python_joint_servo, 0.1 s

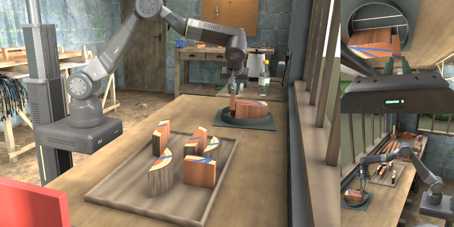R joints -14 50 52 36 77 -91, 671 223 129, -8 57 -82, -99 -12 1, 21. Torso joints 399. Base. Camera 861 -1008 402, -35 89 -29, 93 37 0
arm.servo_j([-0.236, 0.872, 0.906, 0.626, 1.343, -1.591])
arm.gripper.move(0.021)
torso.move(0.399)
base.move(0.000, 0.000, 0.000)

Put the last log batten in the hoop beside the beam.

arm.servo_j([-0.238, 0.899, 0.918, 0.631, 1.310, -1.613])
arm.gripper.move(0.001)
